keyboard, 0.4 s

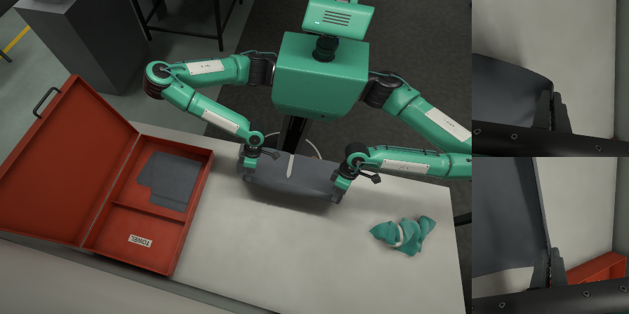R 17 926 370, -11 89 -45, -18 -46 -87, 3. L 352 927 280, -14 89 -44, -56 -44 -71, 4. Base. Camera 1944, -3 89 45, 100 4 0

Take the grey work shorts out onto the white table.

R> a9 f17 s27 k3 j1 x3 L> a7 f16 s28 k2 q1 j2 x4
